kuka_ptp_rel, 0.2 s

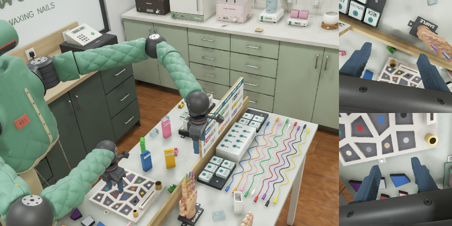R joints 94 30 -115 130 -104 70 23, 513 -21 148, 0 0 -100, 98 -21 0, 50. L joints 94 38 -96 94 93 -86 53, 846 162 305, -1 0 -100, -4 -100 0, 75. Torso joints 827. Base. Camera 1162 -902 1246, -31 76 -57, 94 32 -9

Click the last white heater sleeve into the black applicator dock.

R: PTP_REL {A1 -0.05, A2 -0.02, A3 -0.03, A4 -0.03, A5 -0.06, A6 -0.02, A7 0.01}
L: PTP_REL {A1 -2.03, A2 -3.31, A3 -0.54, A4 -6.27, A5 -0.78, A6 1.73, A7 -0.23}
